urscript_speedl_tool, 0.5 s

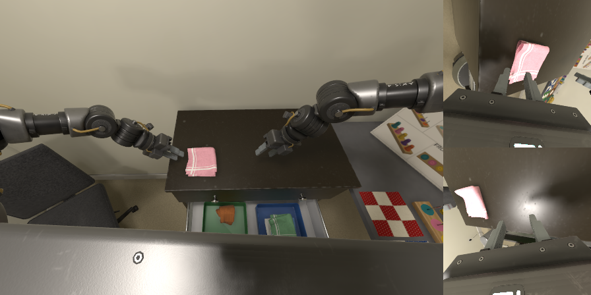R 164 549 333, -39 92 7, 92 38 13, 51. L -180 602 352, 61 79 4, 79 -62 4, 31. Base. Camera 1051, 0 84 54, 100 0 0

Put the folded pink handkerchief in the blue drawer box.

speedl(in_tool([0.041, -0.186, 0.120, -0.25, -0.10, 0.11]), a=5) # right
rq_move(138) # right
speedl(in_tool([0.011, -0.006, -0.080, 0.00, -0.13, 0.16]), a=5) # left
rq_move(153) # left
set_base([0.000, 0.000, 0.000])
